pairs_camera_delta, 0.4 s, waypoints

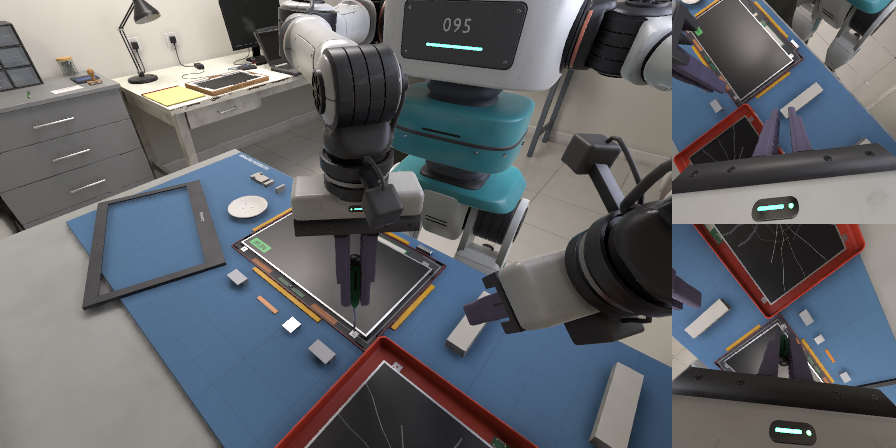R 25 90 439, 3 79 61, -100 5 -2, 13. L 174 101 393, -12 40 91, 96 -19 21, 16. Base. Camera 443, -2 -79 -61

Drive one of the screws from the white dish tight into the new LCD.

R: position x=-2 y=+5 z=+4 rotation rx=+0.7 ry=+22.0 rz=+17.5 grip=-13 | L: position x=+1 y=+1 z=+1 rotation rx=+0.5 ry=+0.0 rz=-0.1 | base forward=+0 left=+0 turn_left=+0.0
